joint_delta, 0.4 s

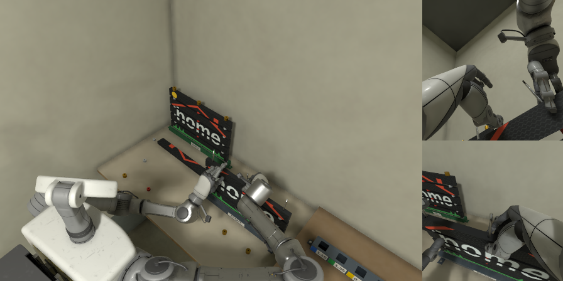R joints 73 78 -80 122 50 -41 99, 666 -219 244, 7 49 -87, 99 -14 1, 18, tips 16 32 134, 27 67 136, 7 67 135, -11 47 60. L joints 39 8 -59 91 -85 -63 96, 628 -118 302, 99 -13 -6, -6 1 -100, 49, tips 11 -6 134, 17 -97 135, 6 -47 80, -11 -43 72. Torso joints 701. Base. Camera -131 -519 1270, 62 39 -68, 56 -83 4

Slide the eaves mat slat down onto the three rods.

R515516500503530503480519t499490500i499511499m500510500r500499505 L439610525583563526499476t504483489i500517488m500500500r500500500 T501 B500500500
